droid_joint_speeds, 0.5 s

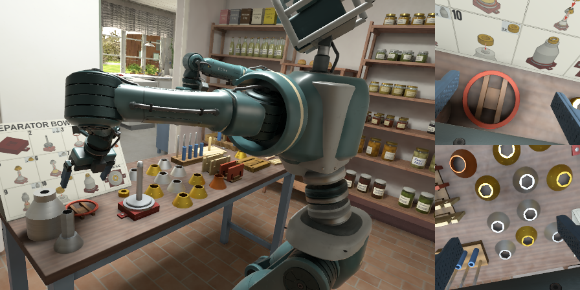R joints 98 10 -85 79 -83 98 -110, 477 11 256, 0 0 -100, 0 100 0, 110. L joints 100 67 -121 103 -116 49 48, 525 376 95, 48 6 -88, 1 -100 -6, 108. Torso joints 350. Base. Camera -257 727 470, 61 -74 -28, -75 -65 10

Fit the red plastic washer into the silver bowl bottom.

[0.00, 0.00, 0.00, 0.00, 0.00, 0.00, 0.00, 0.00, -0.24, -0.02, 0.09, 0.12, -0.60, 0.28, 1.20, 0.02, 0.000, 0.000, 0.000, 0.000]
